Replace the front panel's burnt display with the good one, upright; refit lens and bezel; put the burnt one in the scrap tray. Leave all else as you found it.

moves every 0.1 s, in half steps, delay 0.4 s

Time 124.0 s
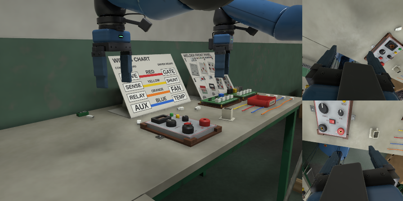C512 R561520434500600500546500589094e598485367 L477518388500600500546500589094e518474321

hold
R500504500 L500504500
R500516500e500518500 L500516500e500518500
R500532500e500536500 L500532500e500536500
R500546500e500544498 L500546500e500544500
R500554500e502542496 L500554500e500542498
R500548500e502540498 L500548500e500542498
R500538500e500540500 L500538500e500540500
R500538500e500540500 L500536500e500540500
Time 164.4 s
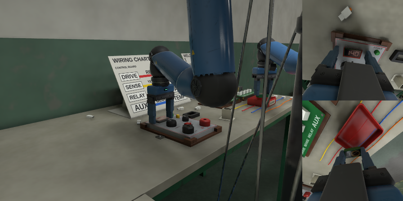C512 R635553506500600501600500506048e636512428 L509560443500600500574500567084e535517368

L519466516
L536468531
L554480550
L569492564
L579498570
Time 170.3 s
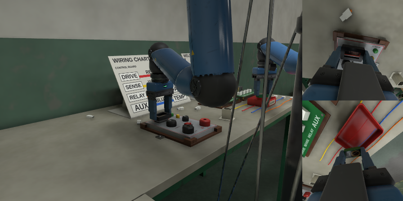C512 R635553506500600501600500506048e636512428 L508558443500600500574500567066e535517369

L500510498
hold
hold
L500502496
L500496498
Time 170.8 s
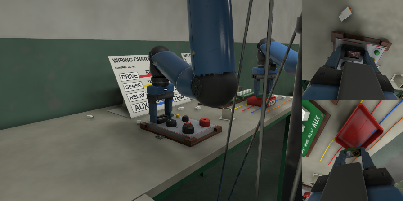C512 R635553506500600500600500506048e636511428 L508560443500600500574500567066e535517369

L500494498500498500500
hold
hold
L500498498498500500500
hold
R500500500500498500500 L500496498498500500520
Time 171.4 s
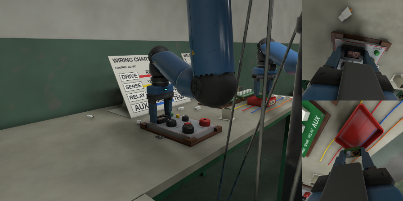C512 R635553506500600500600500506048e636512428 L508560443500600500574500567066e535517369

R504500504500490500500
R507500511500478500500 L500494498
R509500515500470500500 L500482498
R509500519500468500500 L504470502
R510500521500466500500 L517468515500502500500
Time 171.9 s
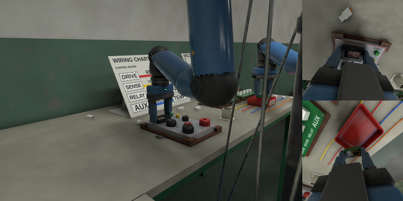C512 R635553506500600500600500507048e636512428 L508560443500600500574500567066e535517369

R514500523500464500500 L536472531500506500500
R516500527500466500500 L556480553500510500500
R516504527500470500500 L571490566498512500500
R510512521500480500500 L579496570500512498500
R505522512500488500500 L581498569502514498500
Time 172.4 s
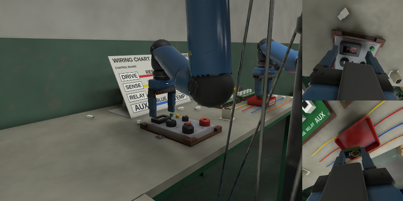C512 R638553511500600500593500536048e637510432 L511554445499600500575500566086e534518370

R504522506 L572498560500514498500
R502518502 L558500549500512498500
R500516500 L543500535500510498500
R500514500 L530500526500508498500
R500512500 L515500515
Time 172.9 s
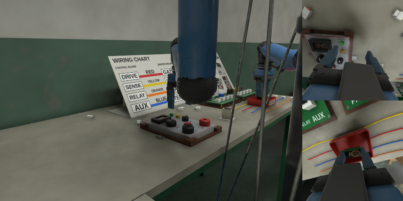C512 R641557517500600499584501555048e638507437 L531552462499600500582501557086e528519385

R500512500 L504500504500502500500
R500510498
R500508498
R500508498
R500506498
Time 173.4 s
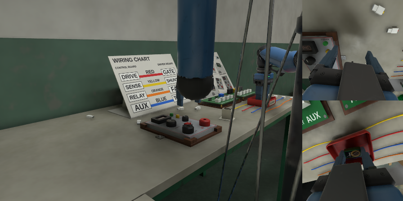C512 R641561517500600500584500555048e638507437 L539552470500600500586500551086e530519395

hold
R500500500
hold
hold
R500500500500500500514
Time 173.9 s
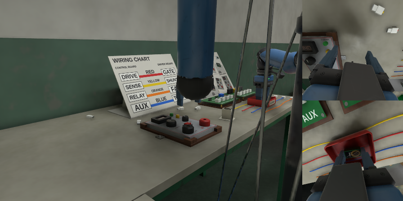C512 R641564517500600500584500555048e638507437 L539552470500600500586501551086e530519395

R500500500500500500510
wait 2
R500496500
R500482498
R500468498
R500456500
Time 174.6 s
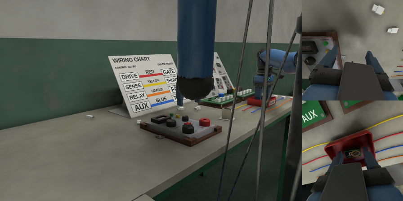C512 R641564517500600500584500555062e638507437 L539552470500600500586501551086e530519395

R498448500
R501442488
R506442472
R511460465
R513482465
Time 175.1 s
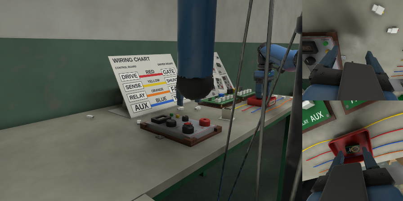C512 R641556517500600500584500555058e638507437 L539552470500600500586501551086e530519395

R510496479
hold
hold
hold
hold
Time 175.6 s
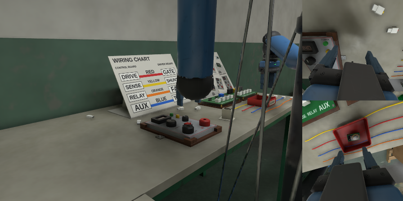C512 R643545509500600500584500555058e639509433 L539552470500600500586501551086e530519395

hold
hold
hold
hold
hold
hold
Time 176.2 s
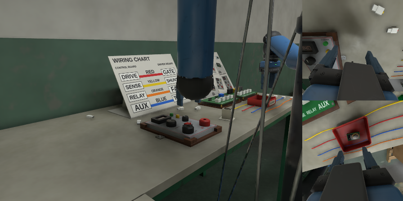C512 R643546509500600500584500555058e639509433 L539552470500600500586501551086e530519395

hold
hold
hold
hold
hold
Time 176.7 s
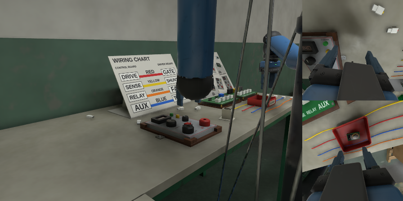C512 R643546509500600500584500555058e639509433 L539552470500600500586501551086e530519395

hold
hold
hold
hold
hold
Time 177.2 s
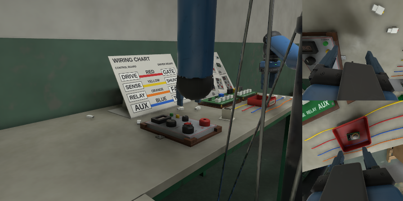C512 R643546509500600500584500555058e639509433 L539552470500600500586501551086e530519395

done
